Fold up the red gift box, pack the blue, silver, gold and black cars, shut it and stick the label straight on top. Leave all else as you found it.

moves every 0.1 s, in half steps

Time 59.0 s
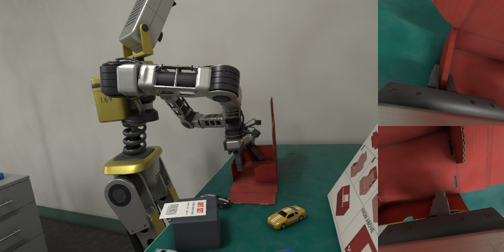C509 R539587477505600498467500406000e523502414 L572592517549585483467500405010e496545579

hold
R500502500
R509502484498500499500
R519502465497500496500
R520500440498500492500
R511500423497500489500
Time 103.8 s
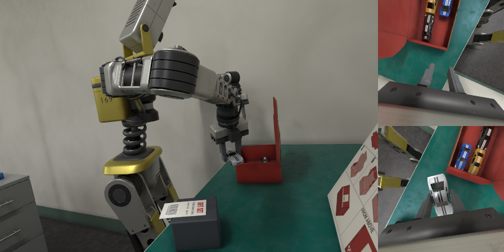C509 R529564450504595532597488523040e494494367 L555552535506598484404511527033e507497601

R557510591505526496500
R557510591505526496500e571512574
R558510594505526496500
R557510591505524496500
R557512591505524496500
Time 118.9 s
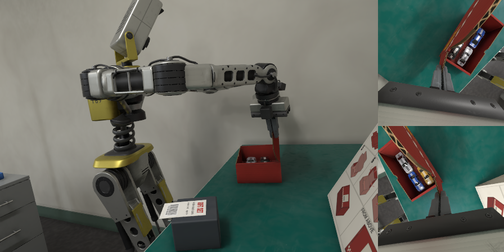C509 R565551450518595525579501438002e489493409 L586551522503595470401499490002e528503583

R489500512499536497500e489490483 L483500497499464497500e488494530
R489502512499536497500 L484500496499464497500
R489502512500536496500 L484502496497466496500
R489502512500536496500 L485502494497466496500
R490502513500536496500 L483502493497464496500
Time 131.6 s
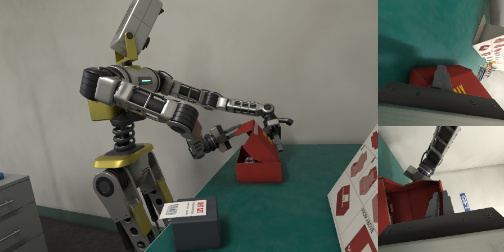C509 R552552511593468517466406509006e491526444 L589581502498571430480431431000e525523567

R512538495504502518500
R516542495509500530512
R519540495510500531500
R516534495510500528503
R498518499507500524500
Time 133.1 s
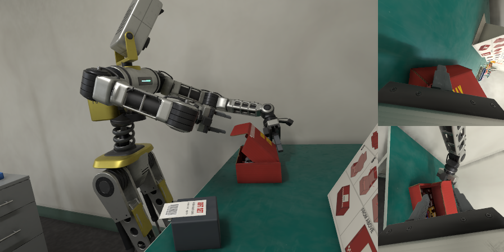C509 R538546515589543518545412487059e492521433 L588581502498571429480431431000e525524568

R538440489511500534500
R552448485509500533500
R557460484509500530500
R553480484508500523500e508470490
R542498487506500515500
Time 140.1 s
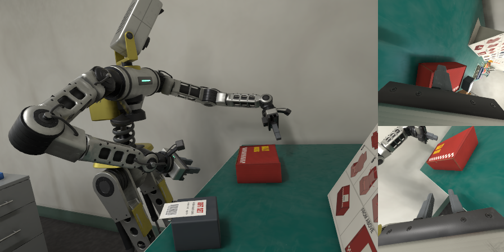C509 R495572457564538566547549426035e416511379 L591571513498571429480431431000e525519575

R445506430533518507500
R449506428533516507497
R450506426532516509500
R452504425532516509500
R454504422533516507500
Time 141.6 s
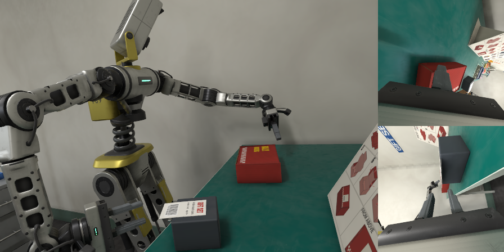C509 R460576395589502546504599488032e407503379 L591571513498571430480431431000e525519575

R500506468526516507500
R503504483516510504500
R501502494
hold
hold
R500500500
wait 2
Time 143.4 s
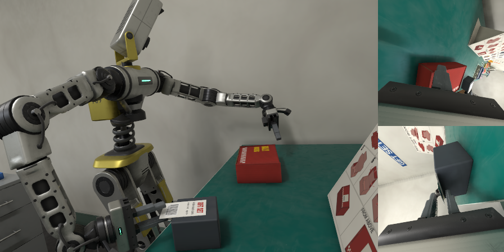C509 R475576396592500540500600500024e409506379 L591571513498571430480431431000e525519575

hold
R498500499500500500477
hold
hold
hold
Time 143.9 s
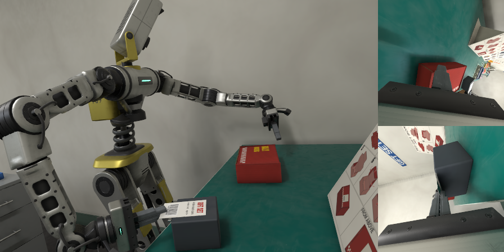C509 R475576396592500540500600500000e409506379 L591571513498571430480431431000e525519575

hold
hold
R498488499 L494492478513502501500
R498474499 L485484453529504502500e520468481
R498456499 L479474431536506502500
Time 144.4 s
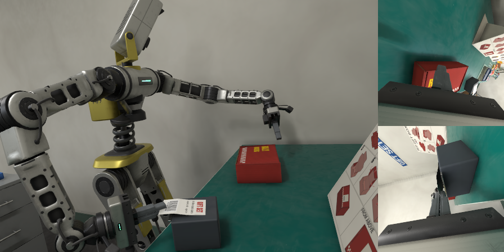C509 R475573396592500540500600500000e409504378 L589569506496580440479441422000e527516573

R500440500 L477472423538506501500
R506430506499498502500 L476470416538506501500
R514430517500496504500 L475474417538506501500
R536454543501490510500 L479486431537506500500
R560482570502482517500 L484498447532504500500
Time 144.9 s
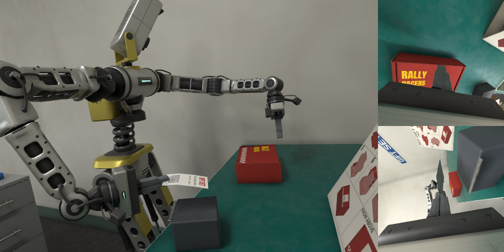C509 R481558403589505545494600500000e404488378 L583563485493596472474471408000e533505551

R571494583501480519500 L490502472518502501500
R571494586502482517500
R570492585500484516500
R571490583500486516500
R569492582501490514500 L501502498
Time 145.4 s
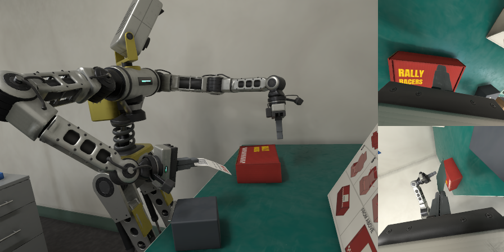C509 R501555426579518558478598499000e407494378 L582563483493597477474475407000e532504544

R569492582499494513500e540544495
R571492583499498513500
R570492580500502512500
R556496568500504509500
R542496556499504506500
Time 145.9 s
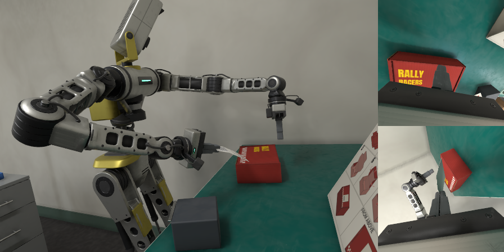C509 R518553446577526558468595499000e420509378 L582563483493597476474475407000e532504543

R536498550499506506500
R543498554499508506500
R556498563499512506500e524638580
R565498573499518506500e543638604 L500500500
R567500576499524506500e554626626
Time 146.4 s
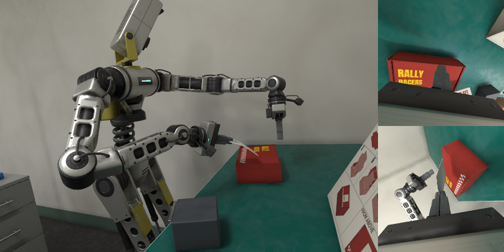C509 R533553464581531549463593502000e426541396 L582563483493597476474475407000e532504543

R565502580499526506500
R566504583497528505500
R564508582497528505500
R557514578497530505500e546536647
R543516563497524505500e532516616
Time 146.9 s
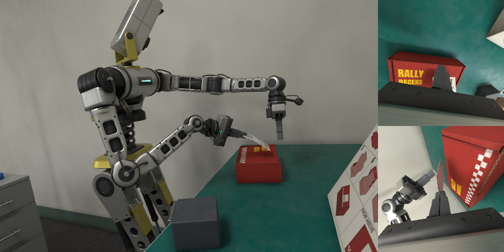C509 R550555485589537526459591511000e441562436 L582563483493597476474475407000e532504543

R521508532499512502500
hold
hold
hold
hold
hold
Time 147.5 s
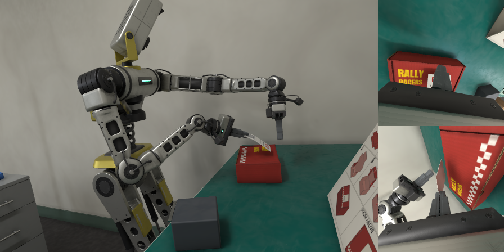C509 R551556487590537523460591512000e442562443 L582563483493597476474475407000e532504543

R499510502 L486506497
R501520503500498500500 L471512495
R501528503 L456520492
R499530502500498500500 L449524490
R500526500 L452530492e499512527
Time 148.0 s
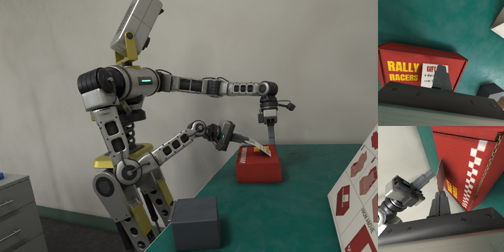C509 R551562488590537525459591511000e441562443 L572568481493597476474475407000e532507550

R500518500 L463534496
R503512499 L478534499
R505506498 L486532501
R507502499 L493526501500500500500
R505502498 L497520501
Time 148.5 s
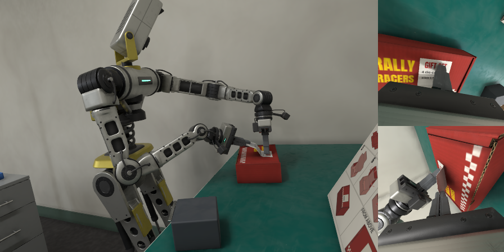C509 R552565487589538524459590511000e440562443 L567576481493597476474475407000e531511553

R503498499 L499514502
hold
hold
R500500500500500500500
hold
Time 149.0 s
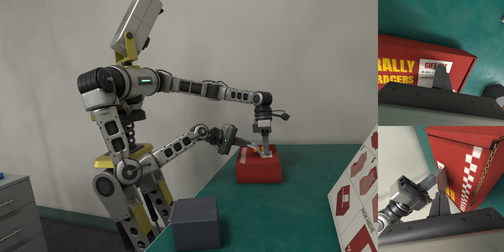C509 R553565487589538525458590511000e441562443 L567576481493597476474475407000e531511553

hold
hold
R500500500500500500500
hold
hold
hold
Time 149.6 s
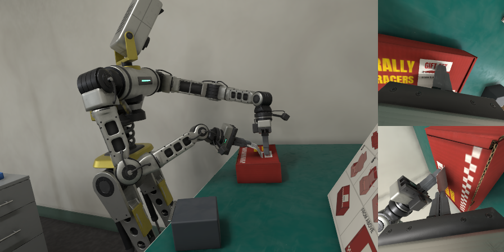C509 R553565487589538525458590511000e441562443 L567576481493597476474475407000e531511553

R500500500500500500514
hold
hold
hold
hold
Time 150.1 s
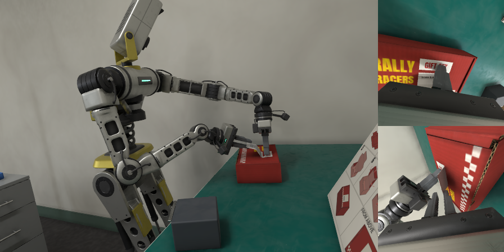C509 R553565487589538525458590511014e441562443 L567576481493597476474475407000e531511553

hold
hold
R492496502499500497500
R477488503499498497508
R457484499
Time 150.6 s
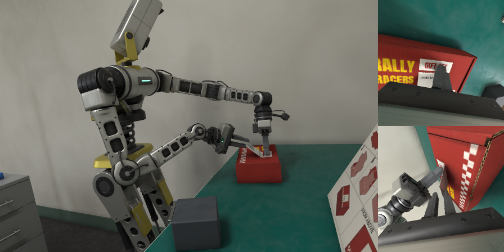C509 R549563488589537525459591511022e439563443 L567576481493597476474475407000e531511553

R441486490500500500524
R431488475 L497500501
R422490459500500500506e427496455 L494488503
R431492459e435490452 L480484507
R452494471e454490468 L462490511
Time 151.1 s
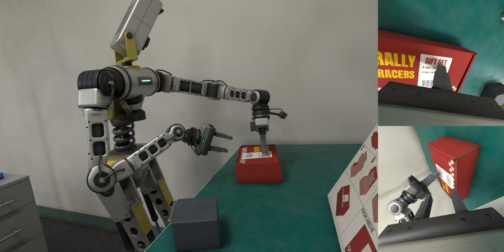C509 R531561480589537525459591511044e422562435 L564574481493597476474476407000e531511555

R477496485 L462506511
R492500493 L481522505
L495522502
L498510499
L496500500
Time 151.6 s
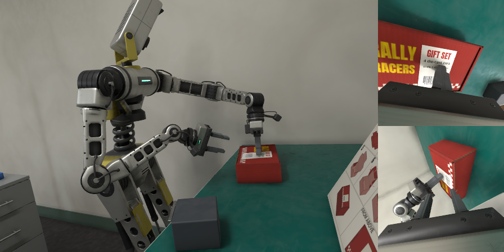C509 R528560478589537525459591511044e418562433 L560576483494597476474475407000e531512559

L493486501
L479482504
L463488509
L465508510
L481524505
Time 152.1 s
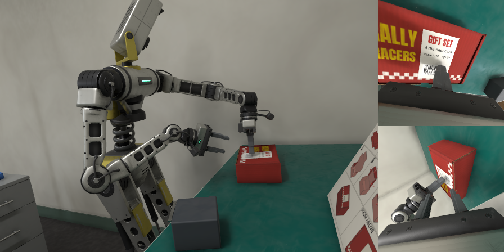C509 R529560478589537525459591511044e418562433 L553575484493597476474476407000e531512564

R500500500 L495522502
L498510499
L497500501
L492486502
L478482506
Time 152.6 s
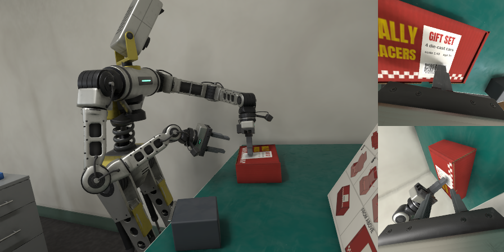C509 R529560478589537525459591511044e418562433 L552575485493597477474476407000e530513565

L466486508e500490521
L467506509
L482522504
L494524503
L500512500
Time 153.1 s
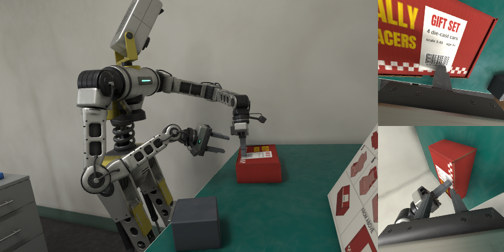C509 R528560478589537525459591511044e418562433 L546577486493597476474475407000e530513568

hold
hold
L500490500
L501470503500500500513
L501442510
L502424522500500500533
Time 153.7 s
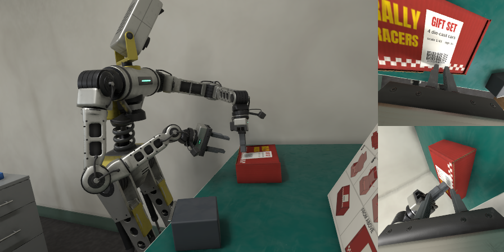C509 R529560478589537525459591511044e418562433 L546570487493597476474475407013e530510570

L505420537
L505424549502500501513e498456545
L503444543
L503464527
L500484512
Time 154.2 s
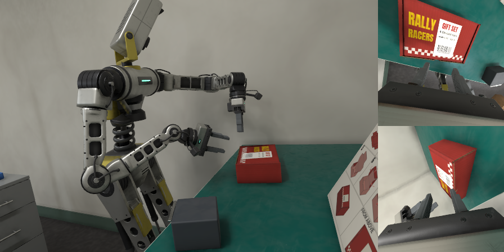C509 R529560478589537525459591511044e418562433 L547553497493597477474476406055e530501579

hold
L500500500
hold
hold
hold
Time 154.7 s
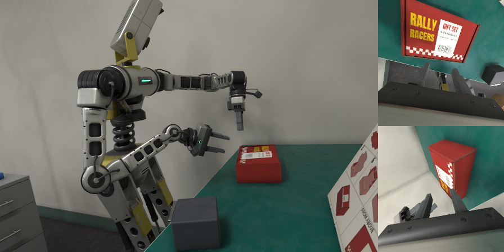C509 R529560478589537525459591511044e418562433 L547552498493597477474476406055e530501579

hold
hold
hold
hold
hold
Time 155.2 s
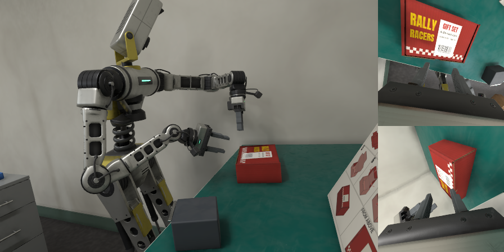C509 R529560478589537525459591511044e418562433 L547552498493597477474476406055e530501579

done
